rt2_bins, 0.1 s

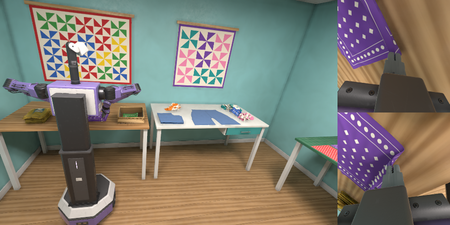R 404 -112 77, 30 31 -90, -63 -64 -43, 2. L 399 222 79, 31 -30 -90, -65 62 -43, 1. Base. Camera -1305 -464 881, 90 -20 -39, -17 -98 9

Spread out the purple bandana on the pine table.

0 119 128 120 128 128 128 243 119 127 120 128 128 128 255 128 128 128
